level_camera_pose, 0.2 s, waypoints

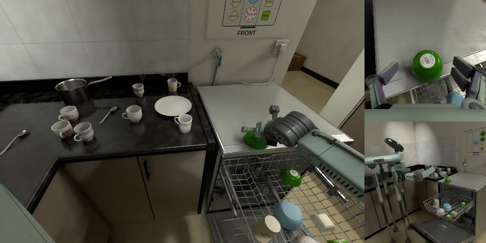R 311 430 463, 16 70 70, 98 0 -22, 115. Base. Head 32 39. Camera 1343, 0 63 78, 100 0 0
R578608366516570570598500478115 B500500500 E500500

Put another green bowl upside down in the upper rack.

R579613369516569570598500478115
